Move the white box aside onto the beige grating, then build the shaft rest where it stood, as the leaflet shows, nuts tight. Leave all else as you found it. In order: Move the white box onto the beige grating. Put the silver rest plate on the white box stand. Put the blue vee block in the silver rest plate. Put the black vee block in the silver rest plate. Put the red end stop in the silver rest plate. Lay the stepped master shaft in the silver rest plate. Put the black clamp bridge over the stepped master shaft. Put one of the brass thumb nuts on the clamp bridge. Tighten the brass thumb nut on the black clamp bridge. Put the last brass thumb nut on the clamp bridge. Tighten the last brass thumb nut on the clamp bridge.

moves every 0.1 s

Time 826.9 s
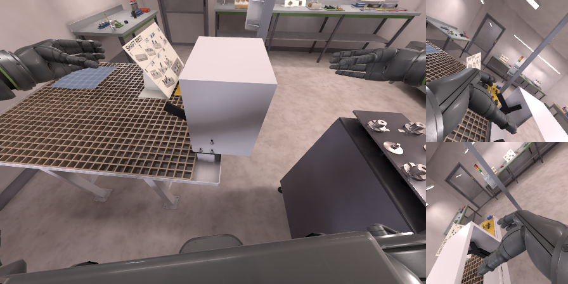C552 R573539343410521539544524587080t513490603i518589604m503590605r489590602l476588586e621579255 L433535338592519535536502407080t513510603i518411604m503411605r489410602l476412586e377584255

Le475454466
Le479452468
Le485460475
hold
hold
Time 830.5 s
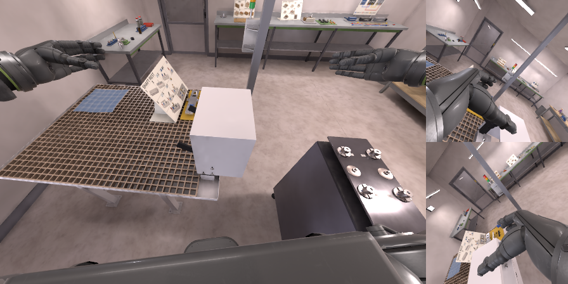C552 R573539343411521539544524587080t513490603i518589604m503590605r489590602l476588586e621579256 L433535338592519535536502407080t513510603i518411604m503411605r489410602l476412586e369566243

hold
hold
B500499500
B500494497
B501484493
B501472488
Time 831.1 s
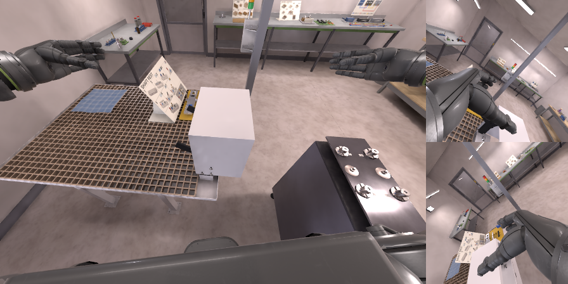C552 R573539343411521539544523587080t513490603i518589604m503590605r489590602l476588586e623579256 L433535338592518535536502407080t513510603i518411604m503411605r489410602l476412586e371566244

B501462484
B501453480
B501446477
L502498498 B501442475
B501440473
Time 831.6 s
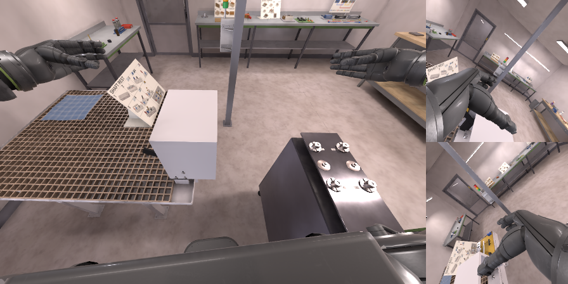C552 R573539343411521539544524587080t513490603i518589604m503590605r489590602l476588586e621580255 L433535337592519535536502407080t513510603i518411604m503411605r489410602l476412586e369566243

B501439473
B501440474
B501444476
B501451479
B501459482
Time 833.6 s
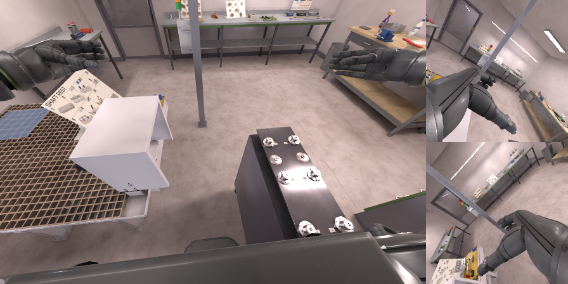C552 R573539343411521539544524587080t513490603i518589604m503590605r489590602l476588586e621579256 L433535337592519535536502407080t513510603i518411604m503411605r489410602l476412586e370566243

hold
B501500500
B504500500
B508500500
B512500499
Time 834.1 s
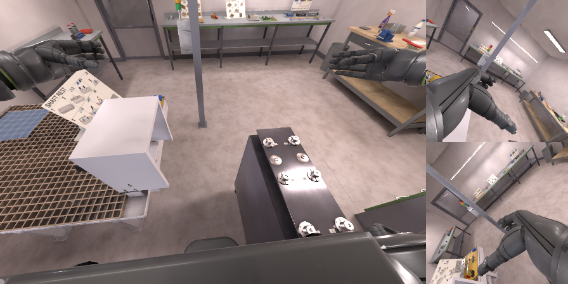C552 R573539343411521539544524587080t513490603i518589604m503590605r489590602l476588586e621579257 L433535338592519536536502407080t513510603i518411604m503411605r489410602l476412586e369566244

B516501499
B520501499
B524501499
B527500499
B530500498
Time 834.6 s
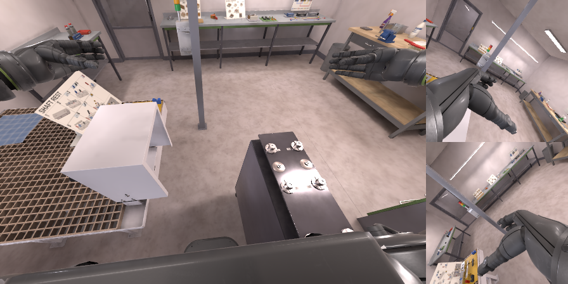C552 R573539343411521539544524587080t513490603i518589604m503590605r489590602l476588586e621579256 L433535338592519536536502407080t513510603i518411604m503411605r489410602l476412586e369566244

B533501498
B537501498
B540501498
B543501498
B546501498
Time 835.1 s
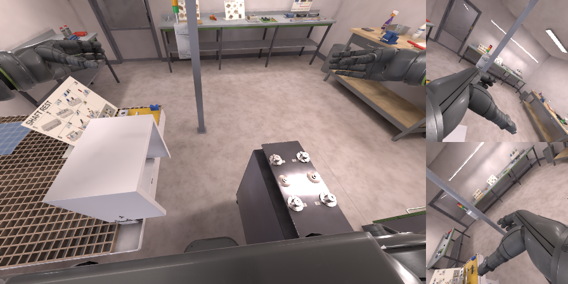C552 R573539343411521539544524587080t513490603i518589604m503590605r489590602l476588586e621579256 L432535338592519536536502407080t513510603i518411604m503411605r489410602l476412586e369566244

B549501498
B551501497
B553502497
B555502497
B557501497
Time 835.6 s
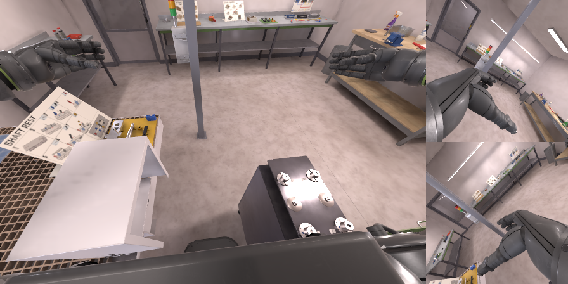C552 R573539343410521539544524587080t513490603i518589604m503590605r489590602l476588586e620579259 L432535338592519535536502407080t513510603i518411604m503411605r489410602l476412586e369566247

B559501497
B561501497
B562501497
B563501497
B564502497
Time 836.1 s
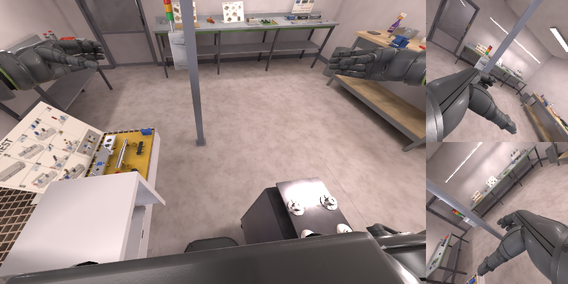C552 R573539343411521539544524587080t513490603i518589604m503590605r489590602l476588586e621579256 L433535338592519535536502407080t513510603i518411604m503411605r489410602l476412586e369566243

B565502496
B566502496
B566501497
B566501497
B565502497
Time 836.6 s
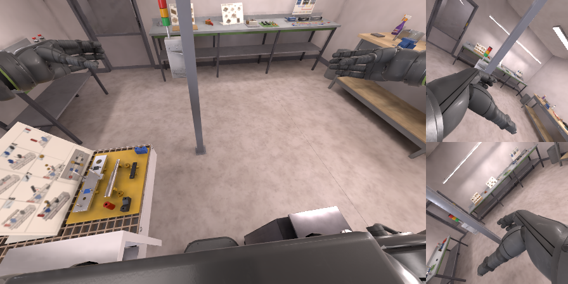C552 R573539343411521539544524587080t513490603i518589604m503590605r489590602l476588586e621579256 L433535338592519535536502407080t513510603i518411604m503411605r489410602l476412586e370566243

B565502496
B564501497
B564501497
B563502497
B561502496
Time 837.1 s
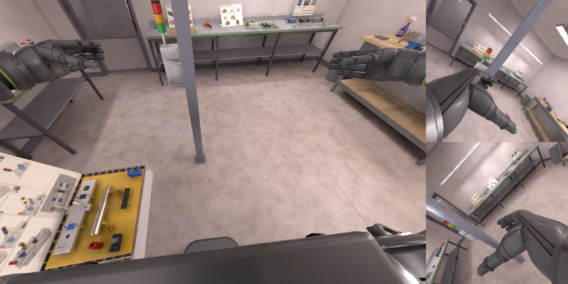C552 R573539343411521539544524587080t513490603i518589604m503590605r489590602l476588586e621579256 L433535337592519535536502407080t513510603i518411604m503411605r489410602l476412586e369566243

B559501497
B558501497
B556501497
B554501497
B552501498
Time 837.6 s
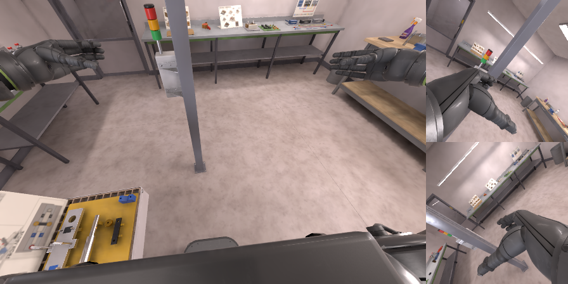C552 R573539343411521539544524587080t513490603i518589604m503590605r489590602l476588586e621579255 L433535337592519535536502407080t513510603i518411604m503411605r489410602l476412586e369566243

B549502498
B546502498
B544501497
B541501498
B538501498
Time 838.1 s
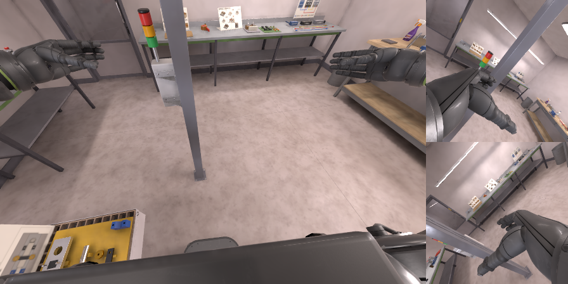C552 R573539343411521539544524587080t513490603i518589604m503590605r489590602l476588586e621579255 L433535337592519535536502407080t513510603i518411604m503411605r489410602l476412586e369566242

B534501498
B531500498
B528500499
B524501499
B520501499
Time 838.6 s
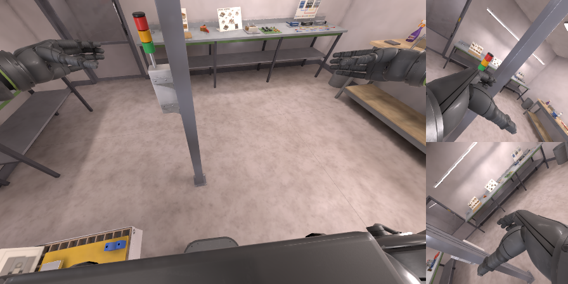C552 R573539343410521539544524587080t513490603i518589604m503590605r489590602l476588586e621580255 L433535337592519535536502407080t513510603i518411604m503411605r489410602l476412586e369566242

B517500499
B514500499
B509500499
B505500500
hold
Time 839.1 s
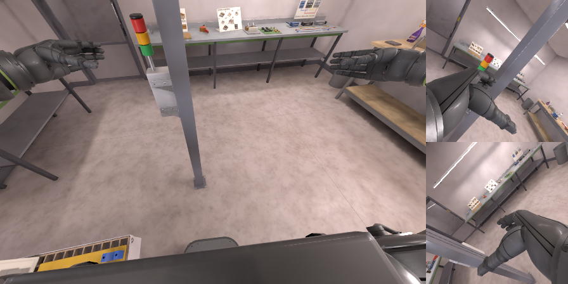C552 R573539343411521539544524587080t513490603i518589604m503590605r489590602l476588586e621579255 L433535337592519535536502407080t513510603i518411604m503411605r489410602l476412586e369566242

hold
hold
hold
hold
hold
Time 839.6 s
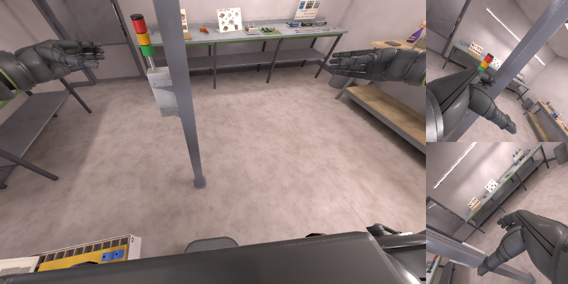C552 R573539343411521539544524587080t513490603i518589604m503590605r489590602l476588586e621579256 L433535338592519535536502407080t513510603i518411604m503411605r489410602l476412586e369566243

hold
hold
hold
B500500502
B500500507
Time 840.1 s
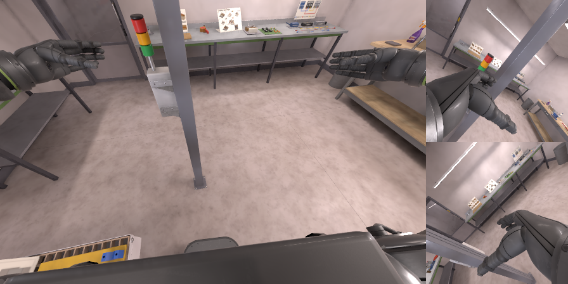C552 R573539343411521539544524587080t513490603i518589604m503590605r489590602l476588586e621579256 L433535337592519535536502407080t513510603i518411604m503411605r489410602l476412586e369566243

B500499513
B500499520
B500499527
B500499533
B500498539
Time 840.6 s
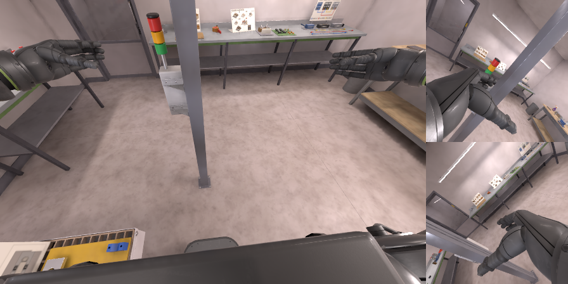C552 R573539343410521539544524587080t513490603i518589604m503590605r489590602l476588586e621579256 L433535337592519535536502407080t513510603i518411604m503411605r489410602l476412586e369566243

B500498545
B500498551
B500498556
B500498561
B500498565
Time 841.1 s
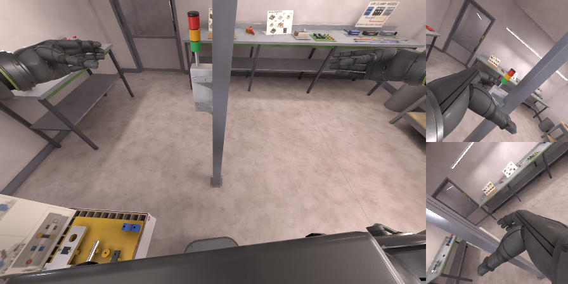C552 R573539343410521539544524587080t513490603i518589604m503590605r489590602l476588586e621579256 L433535337592519535536502407080t513510603i518411604m503411605r489410602l476412586e369566243

B500497570
B500497574
B500497577
B501497579
B501497582
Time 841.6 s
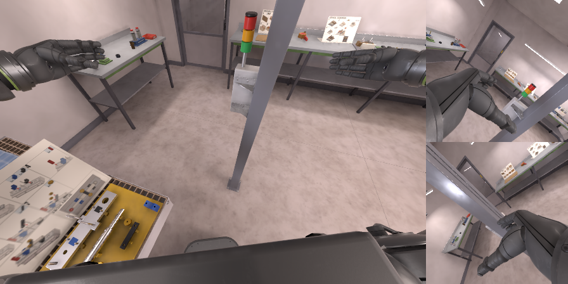C552 R573539343410521539544524587080t513490603i518589604m503590605r489590602l476588586e621579256 L433535337592519535536502407080t513510603i518411604m503411605r489410602l476412586e369566243

B500497585
B500497586
B500496587
B500496588
B500497588
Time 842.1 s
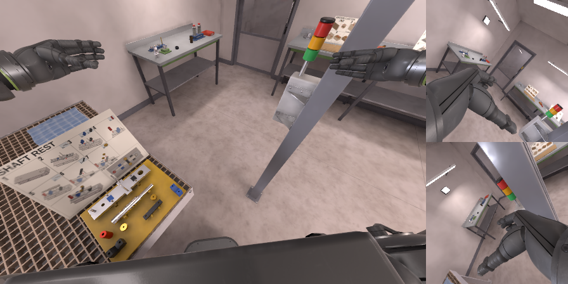C552 R573539343410521539544524587080t513490603i518589604m503590605r489590602l476588586e621579255 L433535337592519535536502407080t513510603i518411604m503411605r489410602l476412586e369566243

B500497587
B500497586
B500497585
B501497583
B500496580
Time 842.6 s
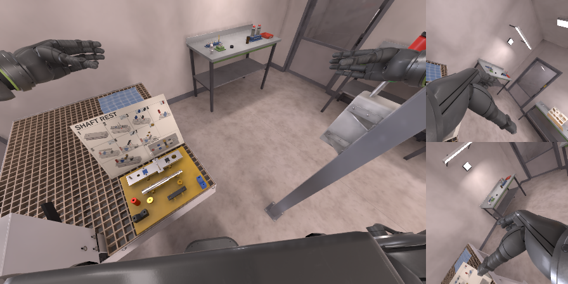C552 R573539343410521539544524587080t513490603i518589604m503590605r489590602l476588586e621579256 L433535337592519535536502407080t513510603i518411604m503411605r489410602l476412586e369566243

B500497577
B500497574
B500497570
B500497566
B500498561
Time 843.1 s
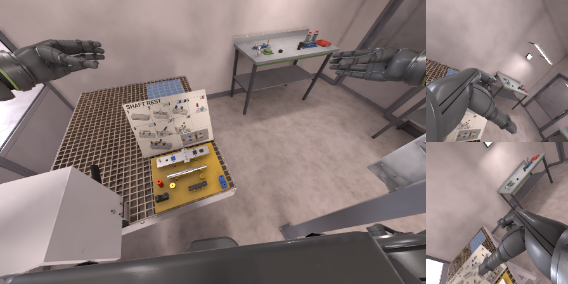C552 R573539343410521539544524587080t513490603i518589604m503590605r489590602l476588586e621579256 L433535337592519535536502407080t513510603i518411604m503411605r489410602l476412586e369566243

B500498556
B500498551
B500498546
B500499540
B500499533
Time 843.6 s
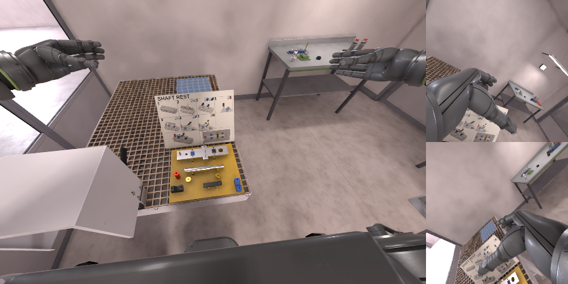C552 R573539343411521539544524587080t513490603i518589604m503590605r489590602l476588586e621579256 L433535337592519535536502407080t513510603i518411604m503411605r489410602l476412586e369566243

B500499527
B500499521
B500499514
B500499507
hold
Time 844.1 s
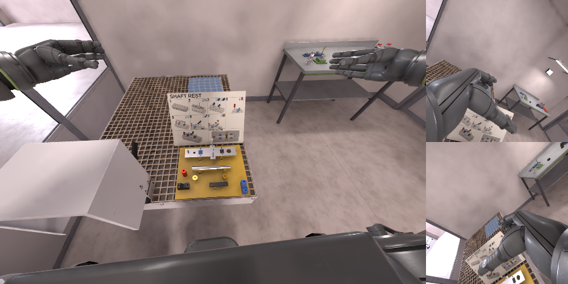C552 R573539343411521539544524587080t513490603i518589604m503590605r489590602l476588586e621579256 L433535337592519535536502407080t513510603i518411604m503411605r489410602l476412586e369566243

hold
hold
hold
hold
Lt509493502i501494497m500497500
Lt534471500i504484492m500487497r499493498l499498499
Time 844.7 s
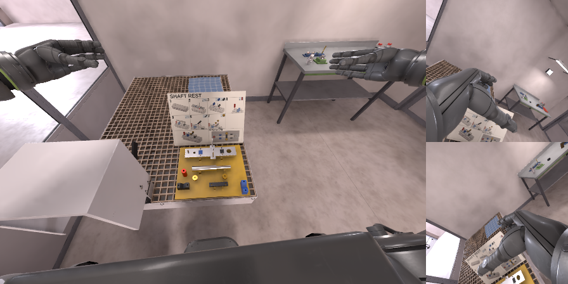C552 R573539343411521539544524587080t513490603i518589604m503590605r489590602l476588586e621579256 L433535337592519535536502407080t517507604i518409604m503409605r489410602l476412586e369566243

Lt548444486i509472481m501471489r496483492l494493495
Lt537428470i510472478m501469486r494476486l489488489
Lt515443471m501473482r493475481l488488488
Li503493492m501485486r495484486l489490488
Lt497487491i501496495m501492490r497490490l491494491
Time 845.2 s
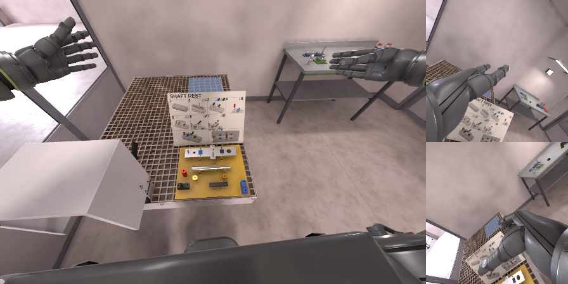C552 R573539343411521539544524587080t513490603i518589604m503590605r489590602l476588586e621579256 L433535337592519535536502407044t561432576i528379581m505371585r482379583l463400575e369566243

Lt497493495r499495495
L499500498t497496498i500501500m500503504r500505505l497499498
L496502499500501496500i499506507m500510511r501509510l500503503
L492504498500503492500i499509509m500513513l501505505
L485508496500505486500i499511510m500511510r501505504l502506506
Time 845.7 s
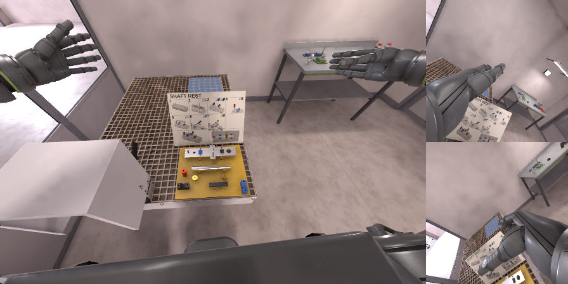C552 R573539343410521539544524587080t513490603i518589604m503590605r489590602l476588586e621579256 L431536337593514534534500406032t558427573i528385586m505379594r482387591l460402576e369566242

L479510492499506481500i500505504m500505504r500503502l501502502e502521481
L474511484497506477500i499504504m500502502r500498497l501503502e507538480
L470511476495505476500r499497497l501503502e513553478
L468512465493503476500
L466512455491501476500r500497497l500501501
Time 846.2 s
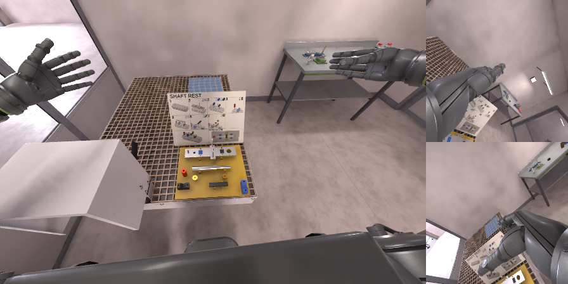C552 R573539343410521539544524587080t513490603i518589604m503590605r489590602l476588586e621579255 L421539329595486528526485404027t557427573i527390592m505383597r482390593l462407580e372580233

L466512445490499477500
L467513438488497478500
L468513433488496479500
L469514430487495480500
L471514429487493482500r499493493
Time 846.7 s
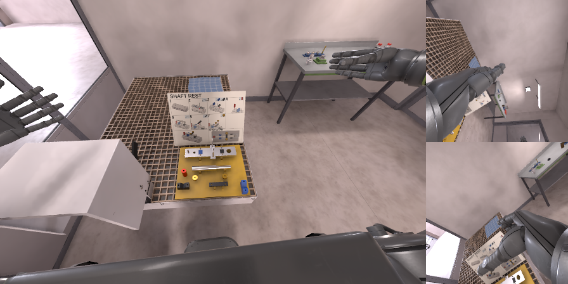C552 R573539343410521539544524587080t513490603i518589604m503590605r489590602l476588586e621579256 L407544305585464537523463410027t557427573i527390592m505383597r483390593l461407580e386600215

L473515428486492483500t499499499i500502501m500503502r499495495l501502502
L475517428486491483500t497497499i500505503m500506504r499499498l501504503
L476519427487490483500t496497498i499507504m500509506r500503502l502505504
L478522428487489483500t496497499i499508505m500509505r500502501l501505503e557508449
L479525430488488483500t503502501i501496497m500495496r500500499l499497497e560496444
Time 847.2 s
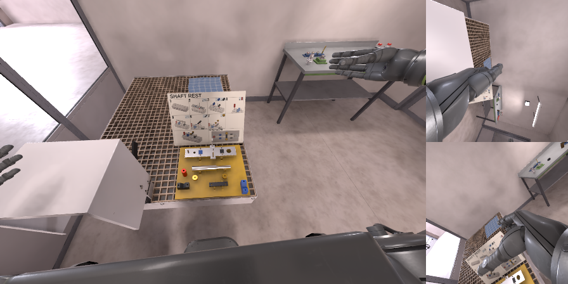C552 R573539343410521539544524587080t513490603i518589604m503590605r489590602l476588586e621579256 L396551278568454557524441423015t553423571i526398597m505392603r483392595l463412584e406609194

L481528433488487483500t504503501r500498497e562491447
L482532437489487483500r500497497e563491457
L484536443489486482500i500497498r500497497
L486541450490486481500
L489546459491486481500e559487477
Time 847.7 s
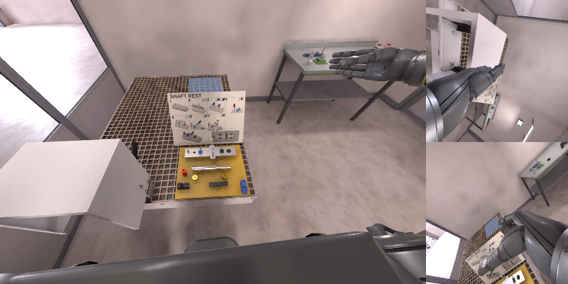C552 R573539343410521539544524587080t513490603i518589604m503590605r489590602l476588586e621579256 L389564255543450575521425438027t558426573i527390591m505383597r483392596l462407580e431605177

L492552467492487480500e556485481
L495558478494487479500e550479481
L497563489495488479500e541475482
L500568502496489479500e529474483
L502568515498491479500e514478486
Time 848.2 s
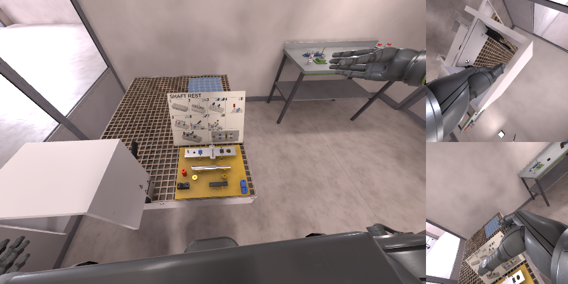C552 R573539343410521539544524587080t513490603i518589604m503590605r489590602l476588586e620579256 L386588250515447583508417445027t558427573i527390591m505383597r483392596l462407580e450598170

L502557533503493482500e495490493
L501542549509496486500e482509505
L499522561515498491500e476530521
L497507565520499495500e477546536
L496496564523500498500e479550545
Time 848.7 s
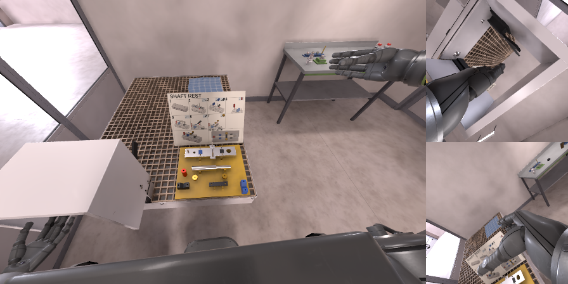C552 R573539343411521539544524587080t513490603i518589604m503590605r489590602l476588586e621579256 L386601269502431572498428431027t558427573i527390591m505383597r483392596l462407580e446603174

L496490560524500499500e482548550
L496488555524500499500e486544555
L496487550524500499500e490540557
L497488540520500499500e494532551
L498490529515500500500
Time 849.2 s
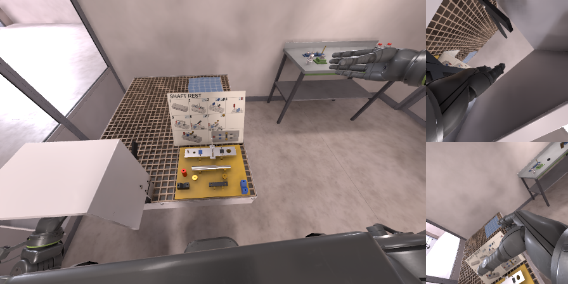C552 R573539343411521539544524587080t513490603i518589604m503590605r489590602l476588586e621579256 L385596288501412547497453412027t558427573i527390591m505383597r483392596l462407580e440621194

L498493517
L499496507504500500500
hold
hold
hold
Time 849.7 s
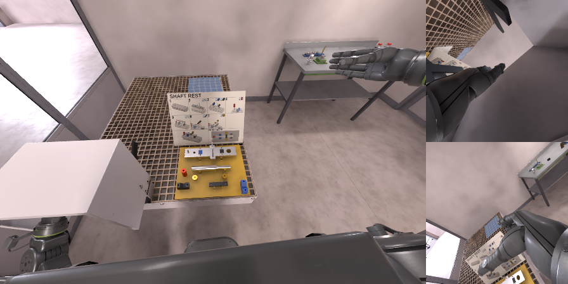C552 R573539343410521539544524587080t513490603i518589604m503590605r489590602l476588586e621579256 L385594291501409542497458410027t558427573i527390591m505383597r483392596l462407580e440624201

hold
hold
hold
L498500498
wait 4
L499497499
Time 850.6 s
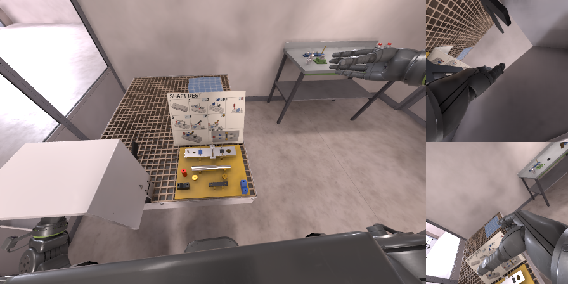C552 R573539343410521539544524587080t513490603i518589604m503590605r489590602l476588586e621579256 L384594291501410543497457410027t558427573i527390591m505383597r483392596l462407580e440624200

L499492499
L499483499
L499476499
L499471499
L499469500
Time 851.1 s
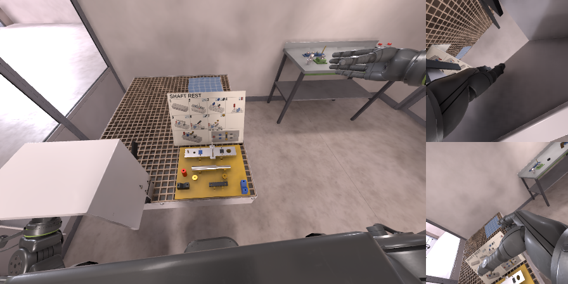C552 R573539343410521539544524587080t513490603i518589604m503590605r489590602l476588586e621579256 L384588291501410543497457410027t558427573i527390591m505383597r483392596l462407580e438623199

L500468500
L500466503r500500499
L499462512t500501502m500503503r500502500
L499461523t501503504i500504503m500505505r500503501
L498470538i500505504m500507506r500504501l500501501
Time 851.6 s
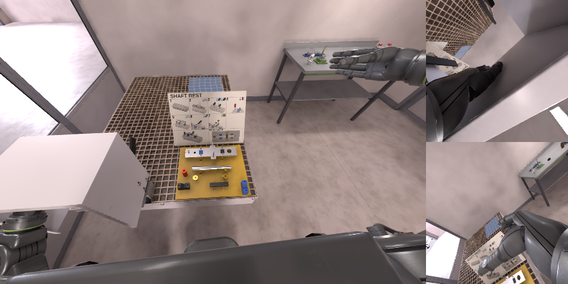C552 R573539343411521539544524587080t513490603i518589604m503590605r489590602l476588586e622579255 L384577294501411545497455411028t556422569i527386588m505377592r482385589l461406579e431620196

L497480552t502505505i500507505m500508507r500505501l500501502
L495489562i500508506m500510508l500502502
L493493566t502506506m500511508r500506503l500503503
L493493567t502507506i500509507m500512509r500507504
L494492565t502507506i500509507m500513509r500506505l501504503
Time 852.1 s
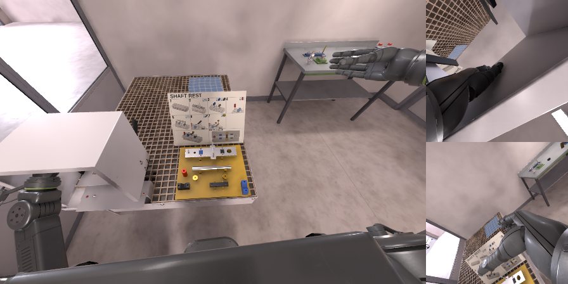C552 R573539343411521539544524587080t513490603i518589604m503590605r489590602l476588586e622579255 L381575317501410544497456410027t556423570i527388589m505379594r482387588l461406580e418624213

L494491564t502506505i500505504m500505504r501509508l500499499
L495492564t500502502i500503503m500503503r501509508l500499499e483496567
L495493564t498499501i500504503m500504503r501511508l500501500e488494567
L495496562t497498500i499506504m500506504r501512509e494492566
L496500558t496499501i499509506m500510507r502516511l501504503e501492564
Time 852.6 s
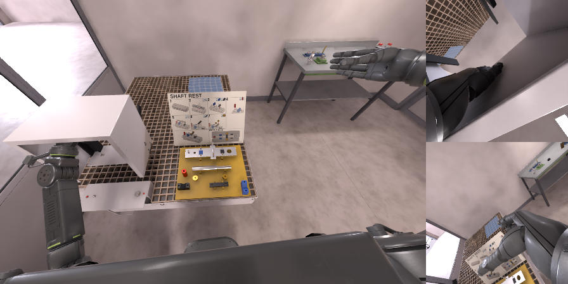C552 R573539342411521539544524587080t513490603i518589604m503590605r489590602l476588586e622580255 L377577343501410545497455411027t555423570i527388590m505379593r482387590l461406579e412623237

L498503553t498500501i499510507m500511508r502517511l501504503
L500507547t498501501i499508506r502515509l502506504
L501509541t498501501i499506505m500507506r501512507l501504503
L502510536t504505503i500501501m500501501r500499499l499497498
L502509531t506506504r500498499
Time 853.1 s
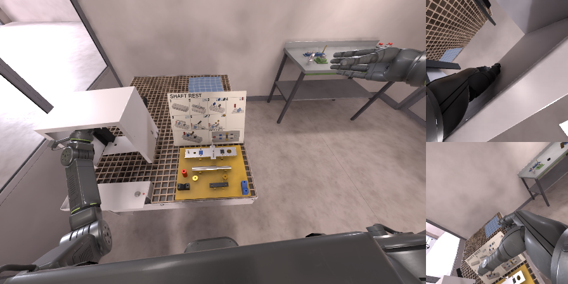C552 R573539342411521539544524587080t513490603i518589604m503590605r489590602l476588586e622580254 L375584362501410544497456410023t550421569i527389591m505381596r482390592l462410583e415620257

L502505524t508507505i500503501m500503502l499496497
L503500517t508508506i500505503l499498498
Lt507508506i500507505m499509507r500506505
L504492503t507509505m499510507r500507506l499503502
L504490499t505508505i499507506m499511508r500509507
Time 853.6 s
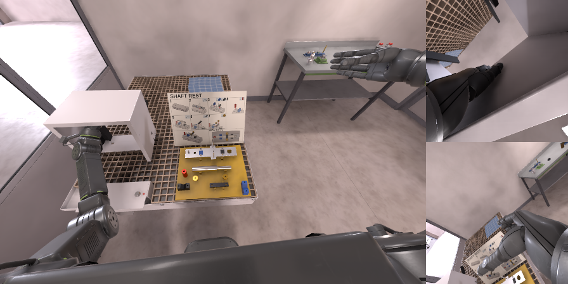C552 R573539342411521539544524587080t513490603i518589604m503590605r489590602l476588586e622580254 L375588369501411545497455411028t555423571i527388589m506378592r483384588l461404577e417617264

Lt507510505i499508506m499511508r500509507l500504503
Lt507510506i499508506m498512508r500510507
Lt507511506m498512508l500503502
Li499507505m498511508r499509506
L502493498t506510506i499507505m499511508
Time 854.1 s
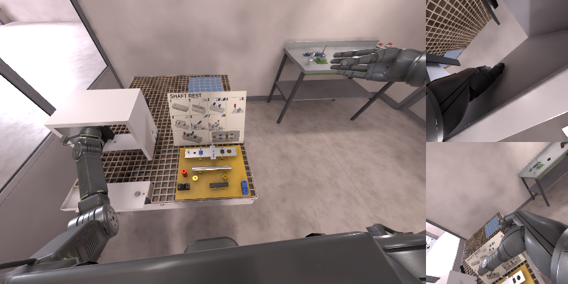C552 R573539342411521539544524587080t513490603i518589604m503590605r489590602l476588586e622580254 L375588370501411545497455411027t557426572i527391591m505382595r483388591l461407580e416617264

L502496497r500508506l500501501
L503500497t506509505r500508506
L503502497i499505503
L503504498i499504503m498510507r500508505
L503504498t504508504
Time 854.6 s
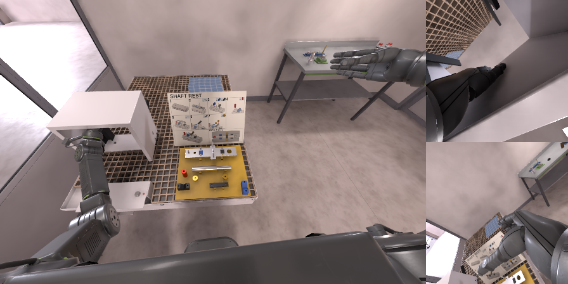C552 R573539342411521539544524587080t513490603i518589604m503590605r489590602l476588586e622580254 L375592369501411545497455411027t559427573i527392593m505383597r483390593l461408581e417617265

L503503498
L503502498t504507504i499503502l501500500
L503501497t504507504l500499499
Lt502505504m498508505l500499499
Lt503506504i499501501r499504503
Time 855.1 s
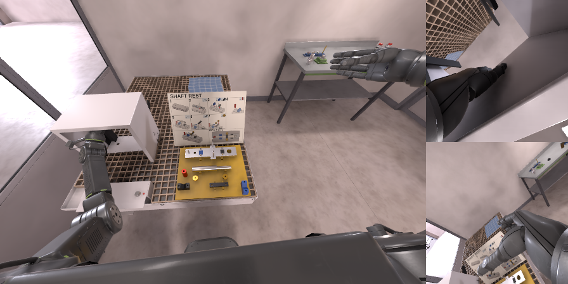C552 R573539342411521539544524587080t513490603i518589604m503590605r489590602l476588586e622580254 L375595370501410544497456410027t560429573i527393594m505385599r483393594l461408580e418617267

Lt503506504i499500500m498507504r499503502
Lm498506503
Lt502504503i500499499r499502501
L503497498t500503503i500497498m498502501r499499499l500498499
L503503497i501491492m498495496r498492494l499494495
L503513495502499501500i502487488m498488489r497486487l498491491
